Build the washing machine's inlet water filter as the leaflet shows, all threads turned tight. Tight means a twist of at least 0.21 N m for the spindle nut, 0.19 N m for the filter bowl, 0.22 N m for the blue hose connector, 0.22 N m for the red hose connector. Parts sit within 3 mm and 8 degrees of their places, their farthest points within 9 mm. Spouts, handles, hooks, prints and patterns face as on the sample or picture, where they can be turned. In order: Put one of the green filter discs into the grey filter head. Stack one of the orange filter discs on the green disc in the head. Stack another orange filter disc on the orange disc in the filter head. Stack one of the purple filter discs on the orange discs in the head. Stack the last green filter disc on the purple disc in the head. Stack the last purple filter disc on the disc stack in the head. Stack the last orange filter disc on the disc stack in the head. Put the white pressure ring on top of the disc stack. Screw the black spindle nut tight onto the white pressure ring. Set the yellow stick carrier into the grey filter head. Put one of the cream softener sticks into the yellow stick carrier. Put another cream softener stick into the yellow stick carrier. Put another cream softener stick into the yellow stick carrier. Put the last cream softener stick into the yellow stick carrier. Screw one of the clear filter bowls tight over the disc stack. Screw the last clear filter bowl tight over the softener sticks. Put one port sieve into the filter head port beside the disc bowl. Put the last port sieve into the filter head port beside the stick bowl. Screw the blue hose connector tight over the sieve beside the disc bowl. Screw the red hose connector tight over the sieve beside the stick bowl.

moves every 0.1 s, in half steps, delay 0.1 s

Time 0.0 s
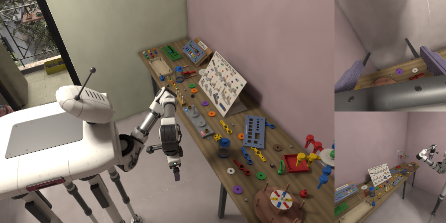C545 R480745402499600500476500597110e475717486

hold
R500502500
Re502494502
Re502488506
Re502482506
Re504482508
Re504480508
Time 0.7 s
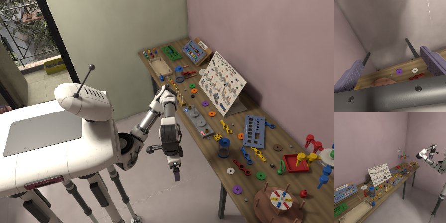C545 R480745402499600500476499597110e476714487

Re504480508
R500500500e502482506
R500498500e502486504
hold
hold
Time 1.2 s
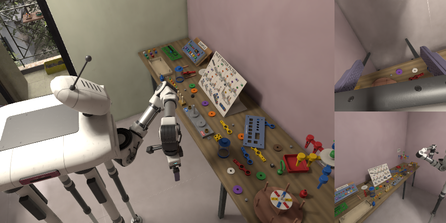C545 R480745402499600500476499597110e476709488

hold
hold
hold
R506486512
R517480528500498500496
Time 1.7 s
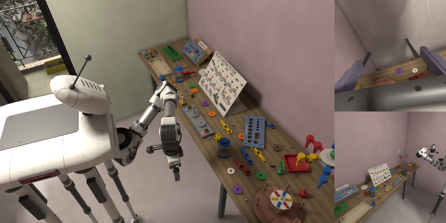C545 R480745402499600500476499597110e477709489

R533504555500494500500
R550534581500492500492
R558548595500492500500e442546570
R559552599502492500497e424526566
R559552599502492498500e419512554
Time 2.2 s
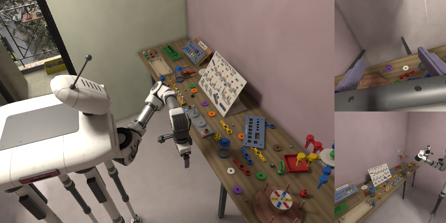C545 R492750421499600500470500596099e469719501

R558552597502492498496e429516544
R561552598500492500500e435510534
R561552598500492500496e449518527
R559550599502492498500e465530523
R558550597502492498497
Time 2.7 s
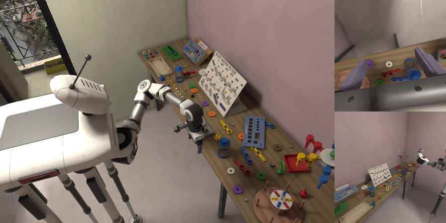C545 R508764447499600500463500593091e450723512

R560552596502492498500
R561552598502492498496
R561552598502492498500
R560552596500492498497
R560552596500492500500
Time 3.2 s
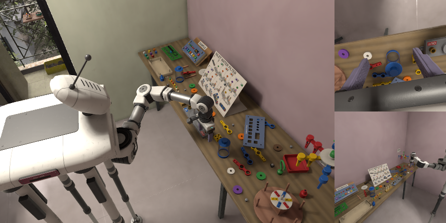C545 R524779473499600500457500590081e446734516

R560550596502492500496
R560550596502492498500
R560550596502492498497
R560552596502492498500
R562552594502492498496
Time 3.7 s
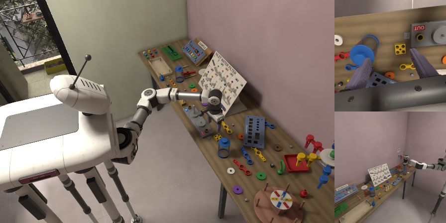C545 R540793500499600500450500586074e451742516

R560550596502490498500
R560550594502492498497
R560550594502492500500
R558548587502492498500
R542544561502494498500
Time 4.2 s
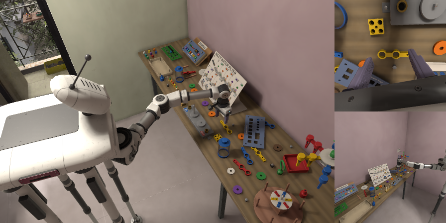C545 R556807526499600499443500582067e466748509

R525536533
R512520514
hold
hold
hold
